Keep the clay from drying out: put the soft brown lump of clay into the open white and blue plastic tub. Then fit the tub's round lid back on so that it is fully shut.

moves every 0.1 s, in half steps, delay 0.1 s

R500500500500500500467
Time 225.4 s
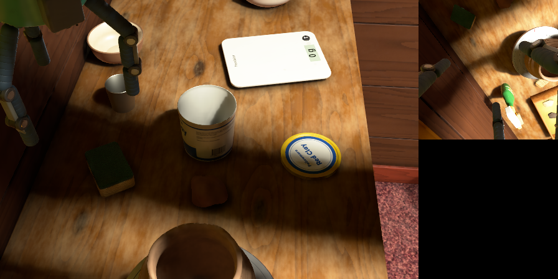C547 R457594362499600506600500509128e576475339

R510510505501498502500
R528524513501494502500
R551544524504490505500
R567558531505486509500
R578570533508482510500
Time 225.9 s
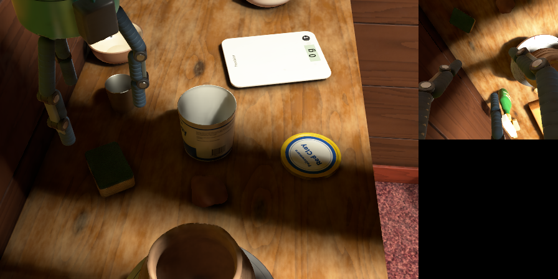C547 R464600366496600508599503514095e580474339

R580570537508478510500
R580572537508476510500
R578572538509476512500
R580574537509476512500
R575574536510474511500
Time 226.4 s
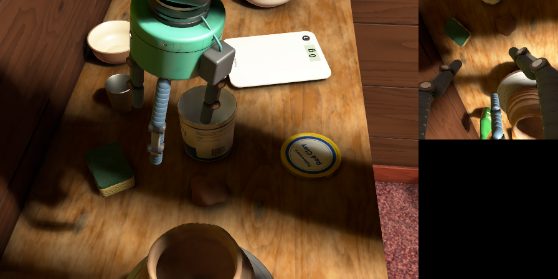C547 R484619375484598512593511534095e597475339

R571578536510476511500
R566584535509478512500
R557588534508480510500e502516512
R544588533507482508500
R527576526507486506500
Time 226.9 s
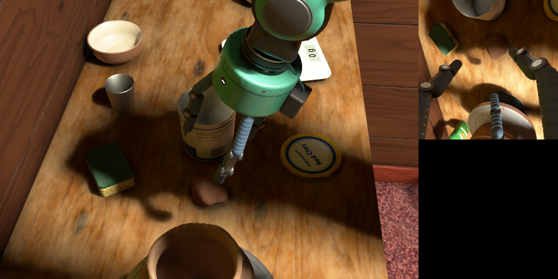C547 R501641385471595514582517554095e605478340

R511562517504490505500
R499534509
R499516503
R498500501502500499500
hold
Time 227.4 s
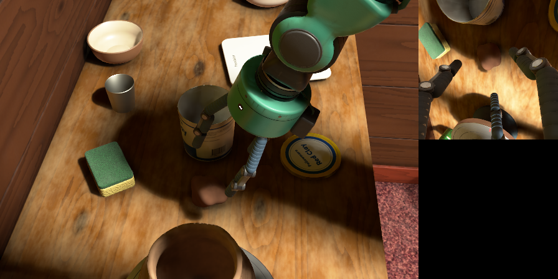C547 R503652388468594514579518559095e600483344

hold
R500502500
R495520504
R488544509
R481568513
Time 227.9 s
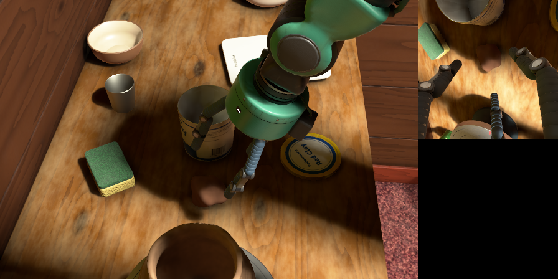C547 R502654388468594515579517559095e599484344

R478576515
R479570512
R482554509
R488538507
R491526505
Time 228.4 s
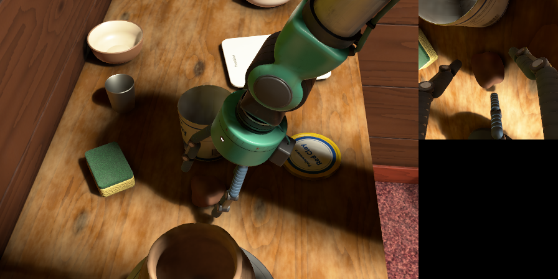C547 R497671391469594515579517559095e585494351

R495514504
R498504501
hold
hold
R502500499500500500460
R502500499500500500460
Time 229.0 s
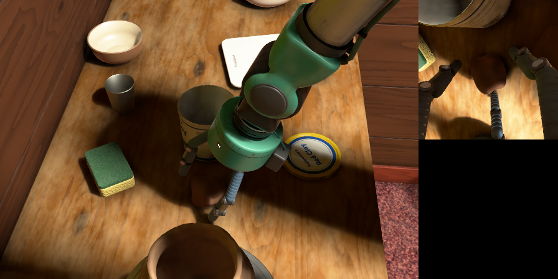C547 R496674392468594515579517559095e582497352

R500500500500500500460
R500498500500500500460
R500498500500500500466
hold
hold
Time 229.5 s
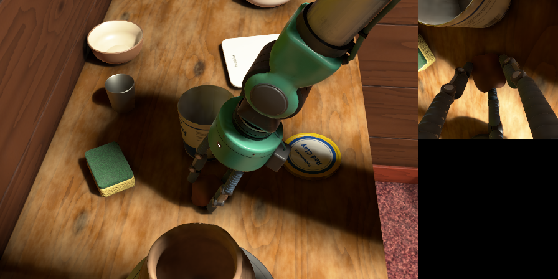C547 R496674392468594515578517559054e582497352

hold
R501490502
R499468504
R498440507499502498500
R498412511498502494500
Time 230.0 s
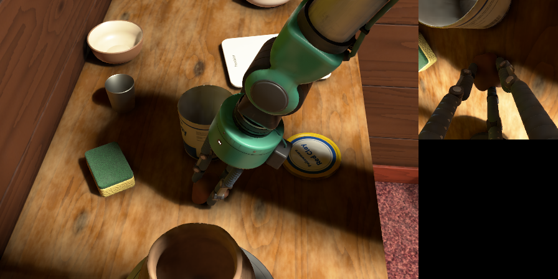C547 R496671392468594515579517559040e584495351

R501400515493504488500
R499394520489504483500
R500400530488506479500
R497404544489506476500
R499422562489506476500
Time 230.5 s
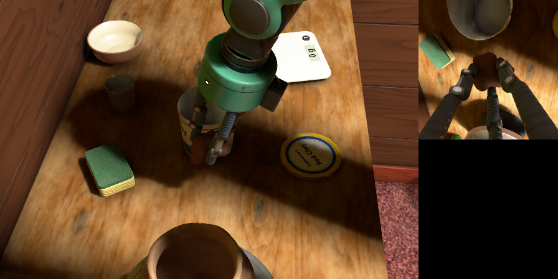C547 R496647397478597510582513556039e590482350

R496446582489506476500
R496474593488506479497
R494494594491506482496
R497510578495504487508
R498520552
